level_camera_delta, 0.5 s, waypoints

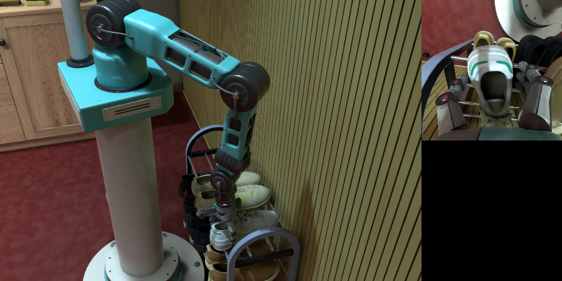R 40 1026 968, 1 100 0, -45 0 89, 82, tips 0 -49 122, 19 48 124, 0 48 124, -19 48 124. Camera 1471, 0 57 82, 100 0 0

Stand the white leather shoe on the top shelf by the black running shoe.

R500520500500500501495t500503499i500496500m500496500r500496500
